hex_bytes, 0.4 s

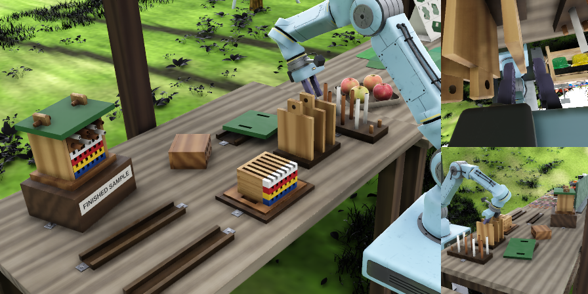R 225 607 1415, 36 86 -35, 70 0 72, 23. Base. Camera 771, -4 47 88, 100 8 0

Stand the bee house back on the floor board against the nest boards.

87A8068D7800800800AE1800800800
